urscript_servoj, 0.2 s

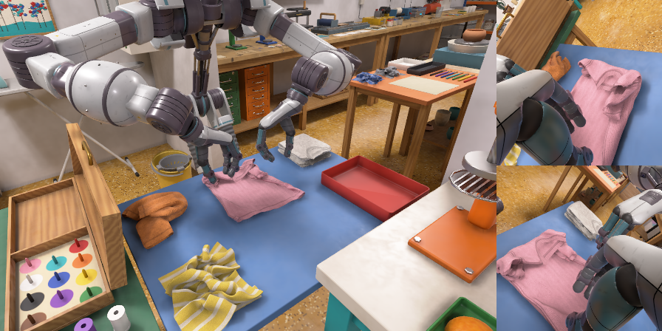R joints 96 66 -87 100 118 -62 -79, 633 -298 122, 9 3 -100, -16 99 2, 32, tips 21 32 153, 30 84 154, 6 84 155. L joints 81 26 -67 100 81 -72 -56, 642 -94 121, 25 -3 -97, 43 90 8, 33, tips 21 -31 153, 30 -84 155, 6 -84 155. Torso joints 483. Base. Camera 1302 -621 585, -73 46 -51, 55 83 -5
servoj([1.6825, 1.1537, -1.5192, 1.7500, 2.0564, -1.0812, -1.3728]) # right
rq_move(187) # right
set_thumb([0.021, 0.032, 0.153]) # right
set_index([0.030, 0.084, 0.154]) # right
set_middle([0.006, 0.084, 0.155]) # right
servoj([1.4208, 0.4546, -1.1637, 1.7529, 1.4182, -1.2561, -0.9749]) # left
rq_move(185) # left
set_thumb([0.021, -0.031, 0.153]) # left
set_index([0.030, -0.084, 0.155]) # left
set_middle([0.006, -0.084, 0.155]) # left
set_torso([0.483])
set_base([0.000, 0.000, 0.0000])

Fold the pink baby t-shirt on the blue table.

servoj([1.6851, 1.0763, -1.5126, 1.6451, 2.0704, -1.1987, -1.4887]) # right
set_index([0.030, 0.085, 0.154]) # right
servoj([1.4440, 0.4060, -1.1638, 1.6124, 1.5128, -1.3248, -1.1006]) # left
set_thumb([0.021, -0.032, 0.153]) # left
set_base([0.000, 0.000, -0.0001])
